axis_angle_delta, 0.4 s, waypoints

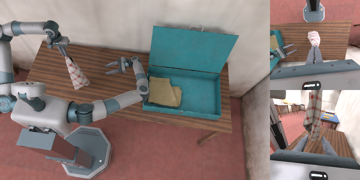R 577 -238 1105, -25 92 -31, 96 26 0, 61. L 477 3 1417, 0 0 -100, -10 100 0, 4. Base. Camera -274 -590 2601, 42 5 -91, 14 -99 1

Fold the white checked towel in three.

right position: -0.3 0.3 -0.6; rotation: -0.42 -0.02 -0.91 1.2
left position: 0.0 0.1 0.4; rotation: 0.02 0.02 1.00 3.2; gripper: 0.6
base: 0.0 0.0 0.0
